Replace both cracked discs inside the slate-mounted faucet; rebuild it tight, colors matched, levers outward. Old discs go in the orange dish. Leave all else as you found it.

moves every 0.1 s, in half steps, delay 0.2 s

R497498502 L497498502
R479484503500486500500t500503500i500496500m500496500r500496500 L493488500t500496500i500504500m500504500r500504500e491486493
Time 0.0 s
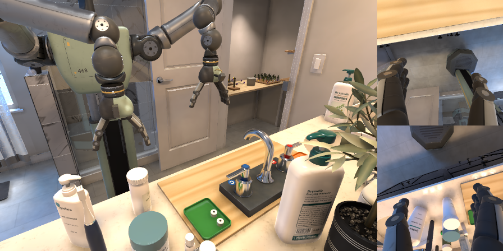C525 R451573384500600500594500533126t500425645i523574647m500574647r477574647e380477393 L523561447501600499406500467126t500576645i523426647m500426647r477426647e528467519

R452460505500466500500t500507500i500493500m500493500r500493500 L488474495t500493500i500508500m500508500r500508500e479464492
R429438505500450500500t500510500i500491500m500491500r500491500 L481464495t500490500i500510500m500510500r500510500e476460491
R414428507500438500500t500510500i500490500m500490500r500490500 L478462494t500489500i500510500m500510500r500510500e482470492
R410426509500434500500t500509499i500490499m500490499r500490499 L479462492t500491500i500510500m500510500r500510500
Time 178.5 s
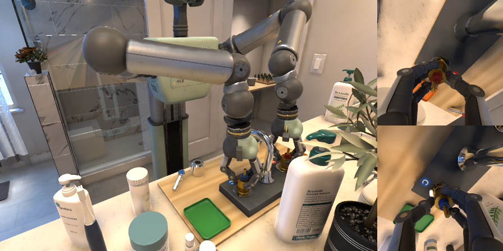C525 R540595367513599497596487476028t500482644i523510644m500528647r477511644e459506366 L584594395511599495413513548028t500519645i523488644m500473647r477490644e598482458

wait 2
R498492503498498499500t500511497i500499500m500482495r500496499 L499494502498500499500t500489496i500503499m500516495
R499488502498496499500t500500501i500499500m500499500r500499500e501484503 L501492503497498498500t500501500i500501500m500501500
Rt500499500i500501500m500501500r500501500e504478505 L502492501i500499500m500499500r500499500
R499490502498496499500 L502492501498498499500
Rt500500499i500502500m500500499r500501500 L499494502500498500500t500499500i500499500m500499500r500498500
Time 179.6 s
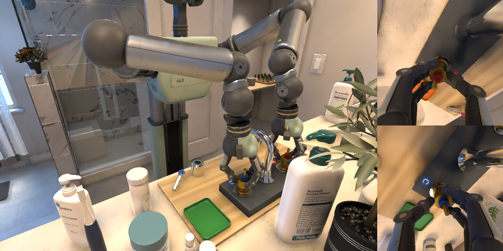C525 R540594367513599497597487478034t500479644i523512644m500531647r477514645e460503367 L584593394512599494412513546034t500522645i523485645m500470647r477488645e598482458

R499498502499474502500i500516502m500501500r500510502e505492503 L499500502502474501500t500505500i500492501m500497500r500488501
R500500500499442502500i500505501m500498500 L499500502500442500500m500500499r500496501
R500500500499410502500i500499501m500497500r500500501 L498500499500410500500m500502500r500501501
R501500498500394500500m500496500r500499500 L499500497500394500500m500502500
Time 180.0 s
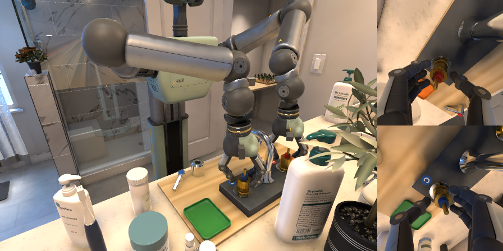C525 R540594367513599499599487494046t500471644i523530646m500535647r477529646e460501367 L584593394512599496406512532047t500530644i523472646m500465647r477471646e598484457

R501500498499392502500 L498500499500394500500m500503500
R502500501499392502500m500497500 L500498500498394499500m500503500
R503498502499394502500m500497500 L502498501498394499500m500503500
R503498502498394499500m500497500e544474521 L503498502498392499500m500503500e505526489
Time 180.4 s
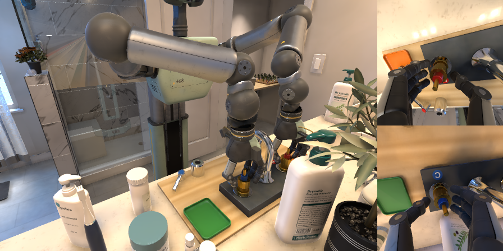C525 R540594367509599508574488566043t500471644i523528647m500532647r477528647e464498369 L584593393510599506411512456045t500530645i523472646m500467647r477472647e599491453

R503498502498392499500 L503500502500392500500m500503500e500514493
R503498502497392501500 L502498501498392499500
R502500504497390501500 L502500501498392499500e510512504
R502500504498392499500 L503500502498392499500
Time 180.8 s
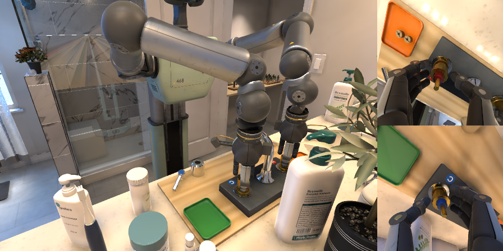C525 R541594366501599511504489599040t500471644i523528647m500529647r477528646e473492374 L585593393503599511471511405042t500530645i523472646m500471647r477472647e601495453

R502498504498392499500e534494517 L503498502498392499500e519510512
R501498506498392499500e528506508 L501500506498392499500e519510515
R500500504498390499500e524502511 L501498506499390497500
R500500504498390499500e518500509 L500500504498392499500e525518521
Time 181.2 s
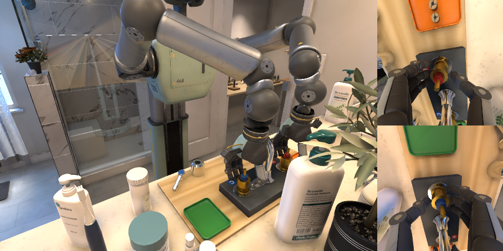C525 R541594367493599507431490571040t500471644i523528647m500529647r477528646e480489377 L586593393495599509549510413041t500530645i523472646m500471647r477472647e605496456

R500500504498392499500 L501500503498392499500e521512518
R498500506500392500500e508496505 L500498504501392498500
R497498505500392500500e502498501 L498498506501392498500
R497500505500392500500e495500497 L497500505499392497500e515510517
